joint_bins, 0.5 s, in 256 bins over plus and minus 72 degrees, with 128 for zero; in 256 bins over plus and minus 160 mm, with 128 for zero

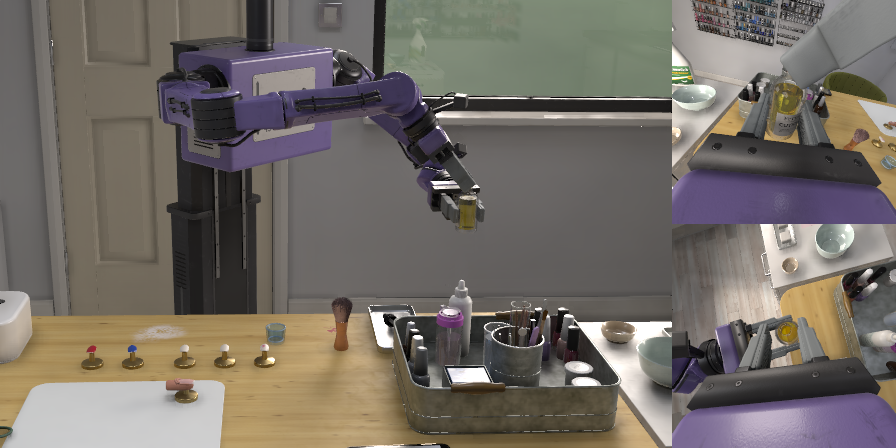R joints 93 32 93 90 62 67 1, 634 -23 1032, 48 43 -77, 66 -75 0, 38. L joints 46 30 118 96 -9 22 51, 643 -21 966, 78 -62 -9, -63 -78 0, 41. Torso joints 729. Camera 1590 -1496 1483, -63 72 -30, 75 66 2

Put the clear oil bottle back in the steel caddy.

128 128 128 127 128 128 128 1 128 128 128 128 128 128 128 84 128
